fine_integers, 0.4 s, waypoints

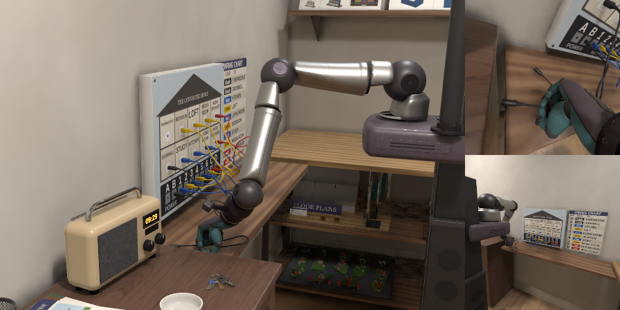R 543 288 0, 12 17 -98, 83 -56 0, 0, tips 18 36 106, 20 50 108, 6 45 63, -10 42 56, -22 41 51. Base. Camera 32 1565 624, 31 -92 -24, -95 -32 1
54287,28751,-44,-26791,-14142,-2802,0,1808,3588,10605,1961,4954,10768,648,4474,6285,-1005,4204,5619,-2174,4137,5085,0,0,0

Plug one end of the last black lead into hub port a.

54370,25285,-323,-26707,-14358,-2817,7,1818,3909,10488,2089,4544,10548,646,4474,6485,-1005,4204,5819,-2081,4138,5303,5,3,1
